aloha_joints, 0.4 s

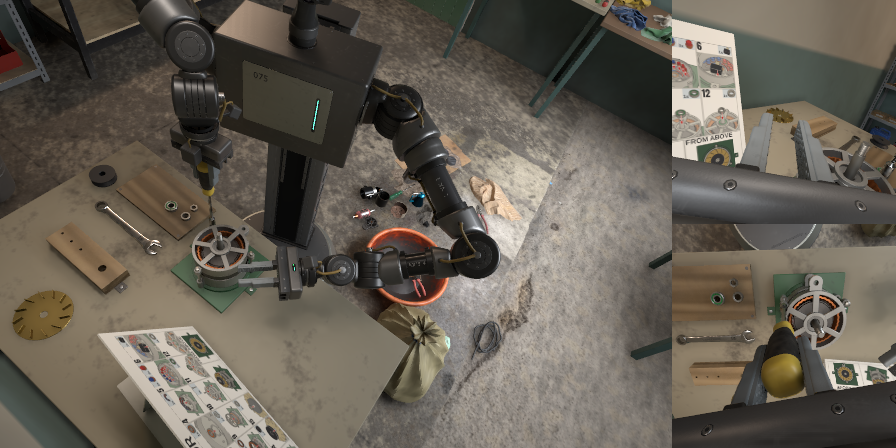R joints 148 10 -122 129 -39 33 -144, 364 -92 296, 1 0 -100, 14 99 0, 29. L joints 72 47 -110 120 27 -3 -117, 510 57 196, 43 -90 1, -90 -43 0, 24. Torso joints 725. Base. Camera 858 215 973, -58 -1 -81, -27 95 18
[1.250, 0.828, -1.924, 2.089, 0.463, -0.056, -2.048, 0.22, 2.591, 0.170, -2.136, 2.255, -0.678, 0.577, -2.508, 0.26, 0.725, 0.000, 0.000, 0.000]

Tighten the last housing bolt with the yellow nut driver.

[1.249, 0.827, -1.925, 2.088, 0.463, -0.055, -2.048, 0.22, 2.581, 0.172, -2.124, 2.249, -0.698, 0.585, -1.541, 0.00, 0.726, 0.000, 0.000, 0.000]
